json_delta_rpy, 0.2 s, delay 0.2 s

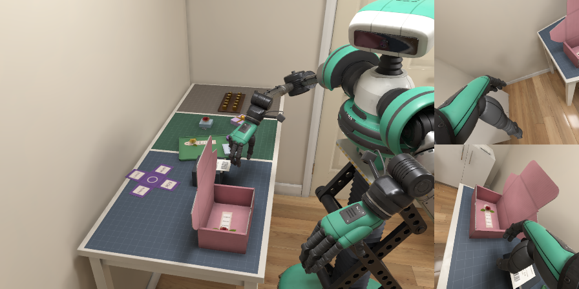R 411 -141 152, 3 2 -100, 80 60 4, 48, tips 15 16 125, 24 78 126, 6 78 126, -10 40 66, -22 39 60. L 358 476 317, 0 0 -100, -100 0 0, 96, tips 15 12 123, 21 -106 124, 4 -106 125, -13 -107 122, -28 -104 102. Base. Camera 652 959 888, -11 -85 -51, -99 14 -2

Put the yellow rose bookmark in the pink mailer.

{"right": {"position": {"x": 15.1, "y": -46.1, "z": 9.8}, "rotation": {"roll": 0.1, "pitch": 0.0, "yaw": -5.3}}}
